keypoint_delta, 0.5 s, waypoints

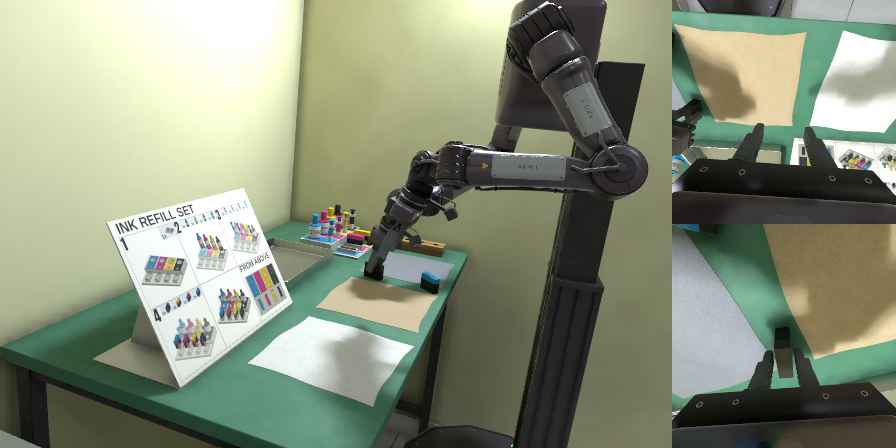R 150 465 1374, -24 95 20, -64 0 -77, 28. L 146 329 1101, -31 94 14, -40 0 -92, 55. Base. Camera 499, 2 25 97, 100 -9 0

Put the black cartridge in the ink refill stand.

R500500500494500492506500508 L500500500 B500500500
